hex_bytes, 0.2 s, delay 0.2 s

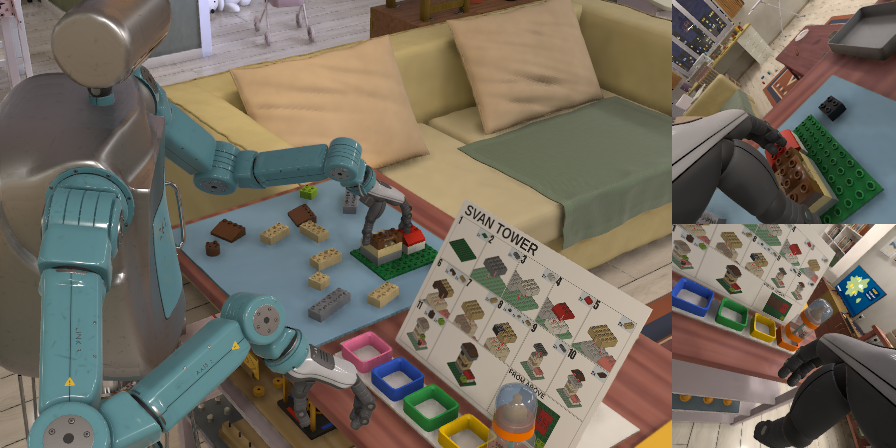R -3 904 998, 0 100 0, 100 0 8, 57, tips 15 10 124, 21 83 125, 4 83 125. L 112 974 1644, -1 100 2, -83 0 -56, 86, tips 15 4 124, 22 -97 125, 4 -97 125. Base. Camera 1852, 0 50 87, 100 -1 0

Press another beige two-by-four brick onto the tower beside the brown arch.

80080080080080080066F8008008008008008008008008009529057ED7FE7F17040A0800800800800800800800800800800800800
